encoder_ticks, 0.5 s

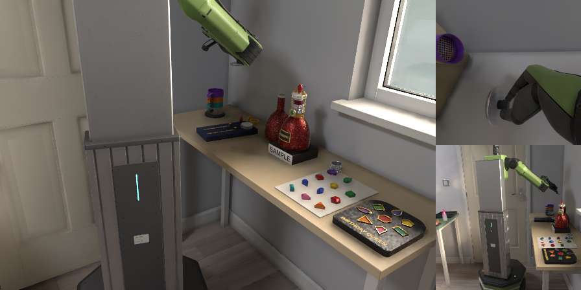R joints 1 50 109 -81 3, 458 -528 1054, -14 -73 -67, 99 -14 -4, 7, tips 15 31 124, 15 62 125, 7 45 63, -11 43 56. Torso joints 829. Base. Camera -1152 59 1378, 87 -27 -41, -29 -96 2
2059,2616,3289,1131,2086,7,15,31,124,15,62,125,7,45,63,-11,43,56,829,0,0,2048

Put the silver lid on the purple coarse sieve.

2053,2621,3291,1133,2093,0,15,42,121,17,51,122,7,45,63,-11,43,55,829,0,0,2103
